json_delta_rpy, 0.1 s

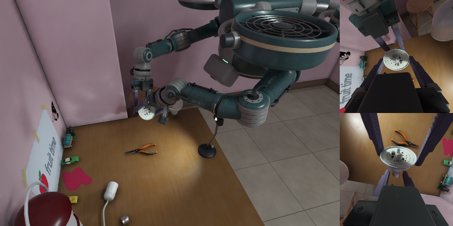R 473 3 90, 16 33 -93, 95 19 23, 37. L 454 49 127, 36 -56 -75, -90 -2 -43, 72. Camera 537 726 678, -19 -74 -64, -97 25 0

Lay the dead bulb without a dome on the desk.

{"right": {"grip": 0.58}, "left": {"grip": 0.78}}
